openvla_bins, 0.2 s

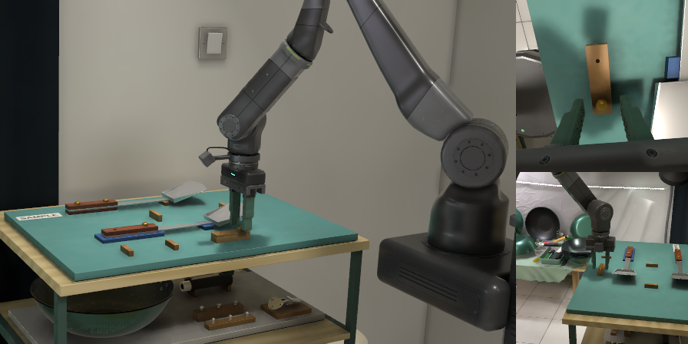R -37 107 1855, -5 98 21, -53 -21 82, 40. Base. Camera 565, 5 -97 -22

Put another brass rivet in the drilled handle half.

128 129 128 128 128 128 94 128 128 128
